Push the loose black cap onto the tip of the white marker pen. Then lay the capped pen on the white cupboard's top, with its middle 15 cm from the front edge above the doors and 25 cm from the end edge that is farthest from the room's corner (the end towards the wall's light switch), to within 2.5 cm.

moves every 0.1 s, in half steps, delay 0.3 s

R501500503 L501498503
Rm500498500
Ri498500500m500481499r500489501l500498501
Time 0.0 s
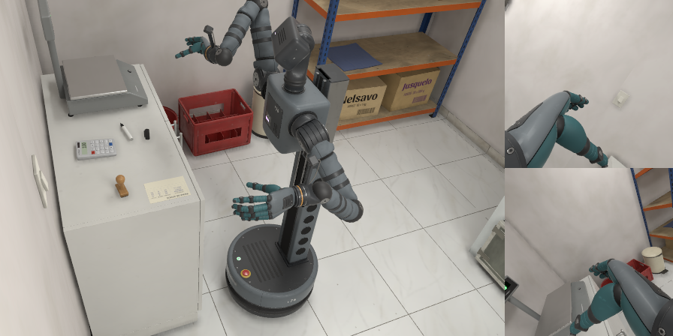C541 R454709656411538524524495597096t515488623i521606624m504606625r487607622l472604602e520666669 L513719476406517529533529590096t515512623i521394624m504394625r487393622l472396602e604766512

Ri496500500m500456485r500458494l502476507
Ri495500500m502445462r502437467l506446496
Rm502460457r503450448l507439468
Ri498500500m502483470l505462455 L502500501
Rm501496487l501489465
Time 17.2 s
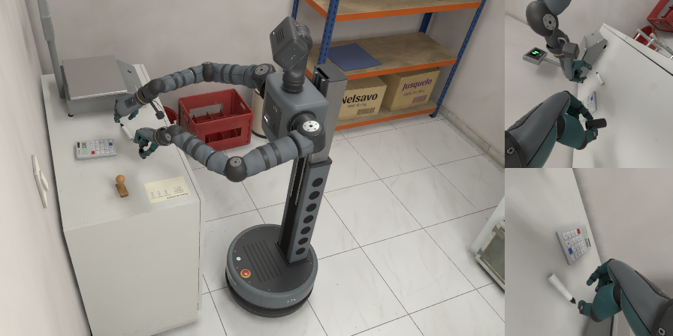C541 R397778631471585545415500447019t515523624i515571625m507543574r490540566l479539560e479739670 L424775579452587492546518413006t516468624i516440625m507455562r490458556l478458551e509737521

L508528498488508505500
L507514499
hold
hold
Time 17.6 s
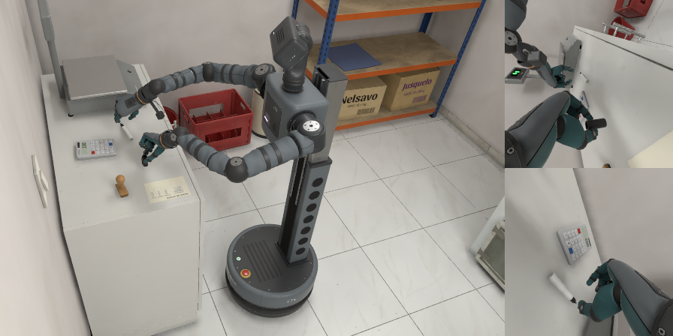C541 R397778631472585545415500447019t515523624i515571625m507543574r490540566l479539560e479739670 L427781577442579480533501406006t516468624i516440625m507455562r490458556l478458551e510736519

hold
hold
L503498499
L500498500
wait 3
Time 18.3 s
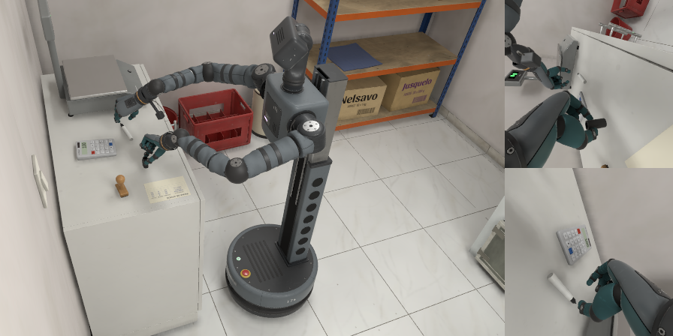C541 R397778631472585545415500447019t515523624i515571625m507543574r490540566l479539560e479739670 L427782577442579480533500405006t516468624i516440625m507455562r490458556l478458551e510737519

R504508500 L504502500
R504520500 L504504500
R503528499 L504508500
R504530497 L503510499
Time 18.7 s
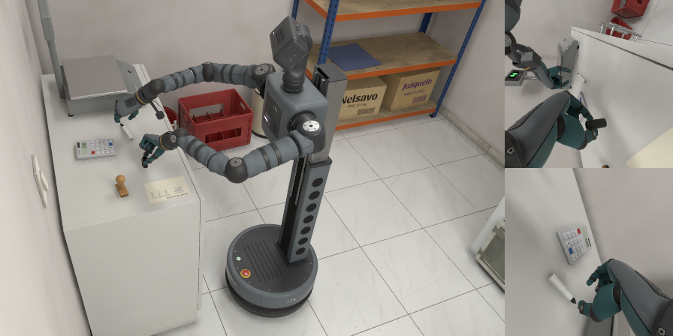C541 R397778631472585545415500447019t515523624i515571625m507543574r490540566l479539560e479739670 L426782577442579480533500405006t516468624i516440625m507455562r490458556l478458551e510737520

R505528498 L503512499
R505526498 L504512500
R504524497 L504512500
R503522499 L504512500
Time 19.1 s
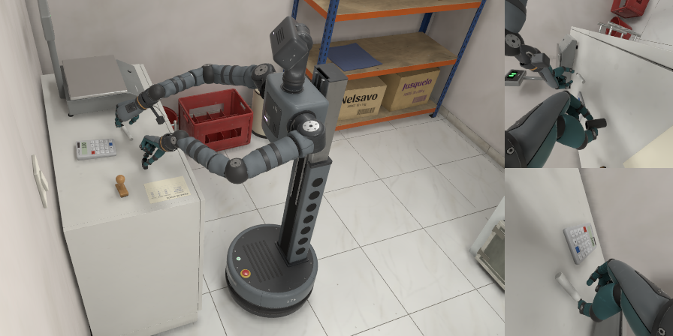C541 R397784631472585545415500447019t515523624i515571625m507543574r490540566l479539560e479742669 L426784577442579480532500405006t516468624i516440625m507455562r490458556l478458551e510738520

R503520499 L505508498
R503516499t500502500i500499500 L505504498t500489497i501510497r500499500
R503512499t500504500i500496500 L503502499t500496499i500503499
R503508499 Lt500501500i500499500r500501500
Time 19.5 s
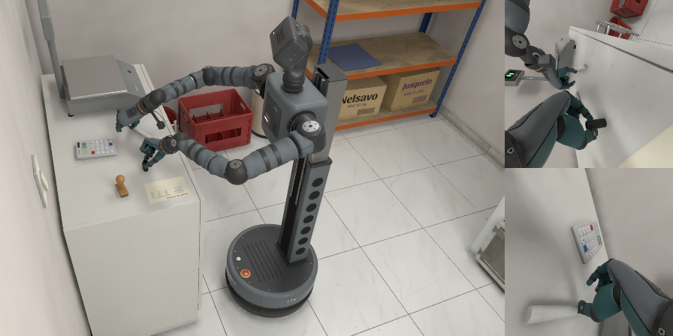C541 R397790631472585545415500447019t515523624i515571625m507543574r490540566l479539560e480744669 L426787578442579480533500405006t516468624i516440625m507455562r490458556l478458551e510739520

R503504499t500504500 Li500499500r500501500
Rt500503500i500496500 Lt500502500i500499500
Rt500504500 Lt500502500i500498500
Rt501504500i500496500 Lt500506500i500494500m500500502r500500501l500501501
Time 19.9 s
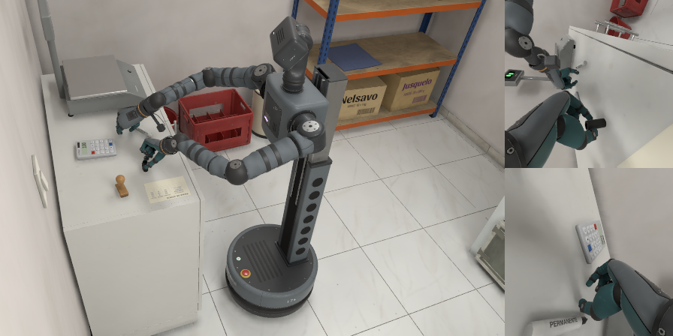C541 R397793631472585545415500447015t515526624i515568625m507543574r490540566l479539560e480745668 L426787578442579480533500405008t515469624i516438625m507455562r490458556l478458551e510740521

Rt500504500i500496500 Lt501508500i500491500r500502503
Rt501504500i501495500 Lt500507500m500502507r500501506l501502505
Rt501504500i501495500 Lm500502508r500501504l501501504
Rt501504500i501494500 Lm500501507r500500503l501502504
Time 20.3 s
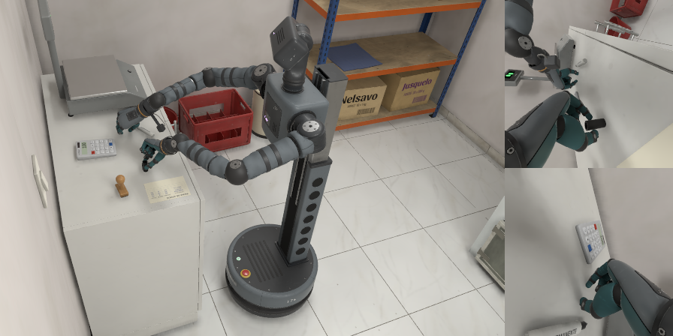C541 R397793631472585545415500447010t514529624i515565625m507543574r490540566l479539560e480745668 L426788577442579480533500405014t515473624i516434625m507455563r490459557l478459551e510740521

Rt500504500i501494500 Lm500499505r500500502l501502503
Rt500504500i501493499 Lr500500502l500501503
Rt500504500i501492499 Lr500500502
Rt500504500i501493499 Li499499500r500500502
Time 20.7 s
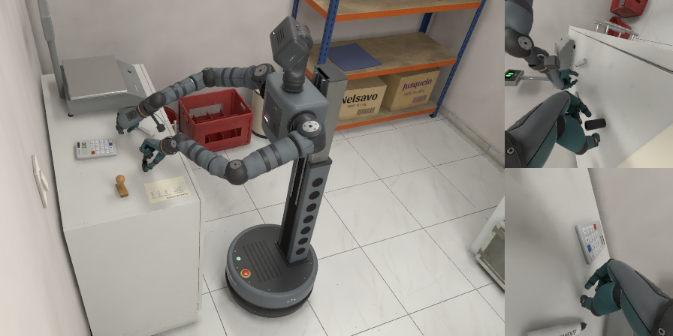C541 R397792631471585545415499447003t515534624i515561626m507543574r490540566l479539560e480745668 L426787578442579480533500405021t515479624i516428625m507457572r490460562l479461556e510740521

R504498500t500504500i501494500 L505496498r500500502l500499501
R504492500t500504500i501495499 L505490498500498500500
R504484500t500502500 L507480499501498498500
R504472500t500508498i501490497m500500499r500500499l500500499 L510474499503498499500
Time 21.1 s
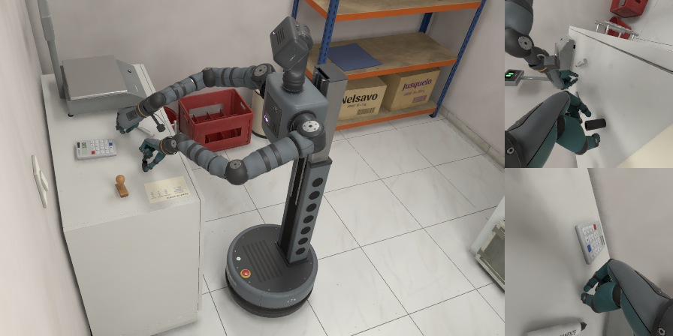C541 R397792631471585545415499447000t515539624i516555626m507543574r490540566l479539560e480745668 L427787578442579480532500405022t515479624i515427625m507456574r490460565l479462559e510740521

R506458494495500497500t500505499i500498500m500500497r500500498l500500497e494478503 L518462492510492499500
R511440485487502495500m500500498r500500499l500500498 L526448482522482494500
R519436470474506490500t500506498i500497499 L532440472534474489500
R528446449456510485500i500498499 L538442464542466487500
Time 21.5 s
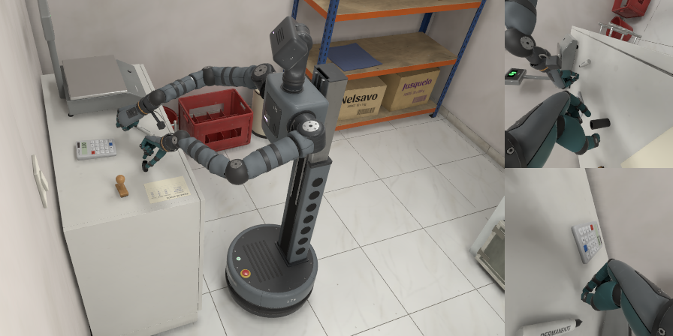C541 R398789631472585544415500447000t515539625i517550625m507543573r490540565l479539559e480744669 L428783577443580481534502406023t515479624i515427625m507456574r490460566l479461559e510738519

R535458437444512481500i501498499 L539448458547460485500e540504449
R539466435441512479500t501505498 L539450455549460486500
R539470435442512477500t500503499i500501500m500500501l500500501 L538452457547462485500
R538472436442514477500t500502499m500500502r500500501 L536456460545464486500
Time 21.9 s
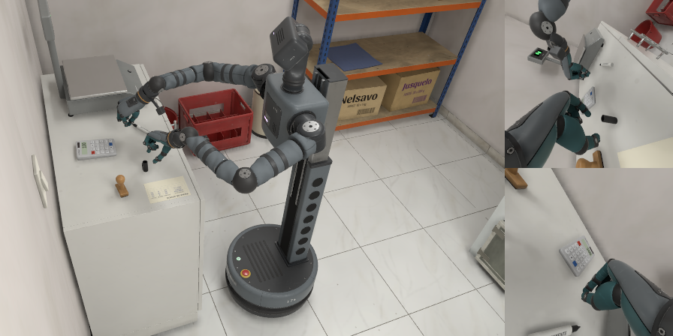C541 R402777622482596522412495452000t515540625i517551625m507543572r490540564l479539558e479739670 L435771571453588492555522419023t515479624i515427625m507456574r490460566l479461559e516738510

R537474434439514478500t500503499l500500501 L532464467536470488500
R539474435439512478500 L524474477525478491500
R538476436441512479500t500504499i500501500 L515484485516486495500
R539476435441514479500
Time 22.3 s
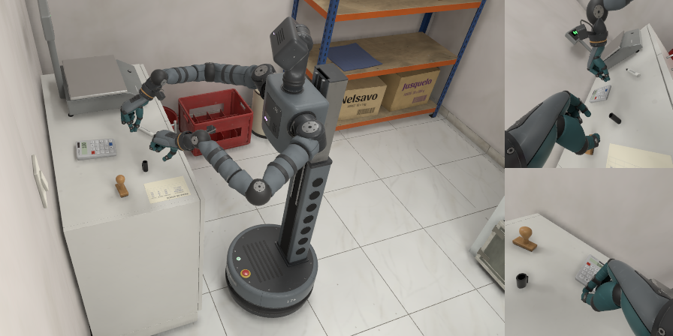C541 R411770605499598478407491465000t515539625i517550625m507543573r490540565l479539558e480741671 L443761563462592512577539449023t515479624i515427625m507456574r490460566l479461559e526740500

R538480436443512480500 L504498497
R535484442449510481500e513528498
R530494450457510483500e512526495
R523508463467508489500
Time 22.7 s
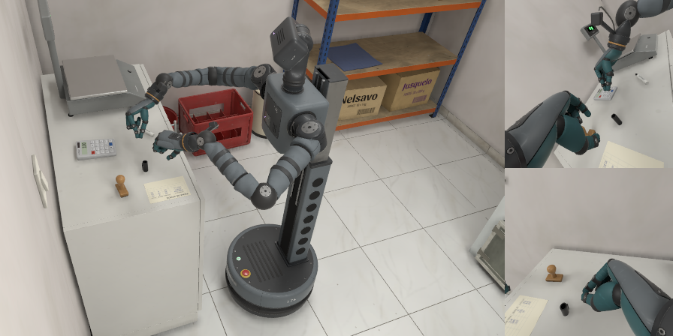C541 R419764589510577437403494478000t515539625i517550625m506543574r490540565l478539559e483746673 L445758560463591518582541460023t515479624i515427625m507456574r490460566l479461559e530741497

R515512477481504494500
R510508490
hold
R502498501500500500500
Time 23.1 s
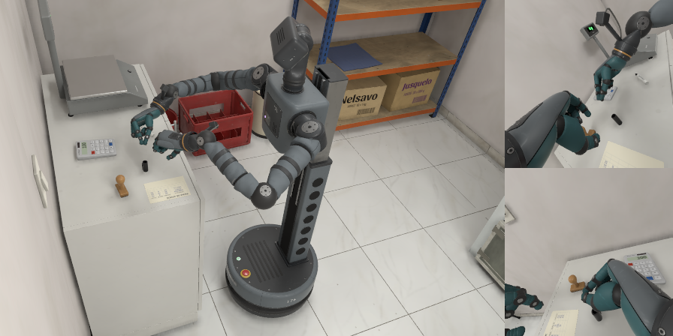C541 R425764579512554417401500485000t515539625i517550625m506543574r490540565l478539559e486752673 L446758560463591518582541460023t515479624i515427625m507456574r490460566l479461559e530741497

R502498501
hold
Rt500503499i500502500
hold
